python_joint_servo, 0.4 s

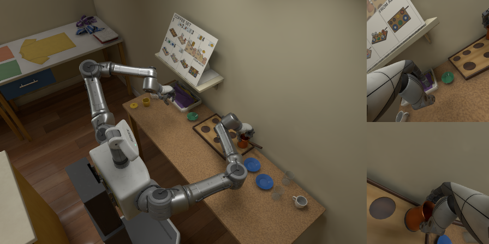R joints 77 30 -72 79 41 -86 78, 802 -89 78, 2 -15 -99, 97 -24 6, 44, tips 13 18 134, 26 78 135, 7 80 135, -11 46 60. L joints 127 95 -121 119 -103 53 -122, 553 346 214, 8 1 -100, -99 -9 -8, 13, tips 15 -30 134, 16 -72 136, 7 -47 80, -11 -44 72. Torso joints 651. Base. Camera -116 -690 1360, 40 54 -74, 79 -61 -1
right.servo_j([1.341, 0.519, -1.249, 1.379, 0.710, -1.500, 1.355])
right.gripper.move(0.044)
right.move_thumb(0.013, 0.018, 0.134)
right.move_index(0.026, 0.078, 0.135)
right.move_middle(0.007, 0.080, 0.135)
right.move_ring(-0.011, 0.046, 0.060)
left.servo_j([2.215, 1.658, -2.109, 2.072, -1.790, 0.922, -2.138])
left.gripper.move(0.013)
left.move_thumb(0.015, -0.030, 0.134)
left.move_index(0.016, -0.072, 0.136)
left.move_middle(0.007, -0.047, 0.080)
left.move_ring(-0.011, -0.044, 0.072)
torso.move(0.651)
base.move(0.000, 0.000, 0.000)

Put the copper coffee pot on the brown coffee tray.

right.servo_j([1.340, 0.519, -1.263, 1.376, 0.711, -1.489, 1.363])
right.gripper.move(0.029)
right.move_thumb(0.012, 0.036, 0.131)
right.move_index(0.024, 0.070, 0.133)
right.move_middle(0.007, 0.071, 0.133)
left.servo_j([2.213, 1.658, -2.111, 2.073, -1.794, 0.920, -2.134])
left.move_thumb(0.015, -0.029, 0.134)
left.move_index(0.016, -0.071, 0.135)
left.move_ring(-0.011, -0.043, 0.071)
torso.move(0.652)
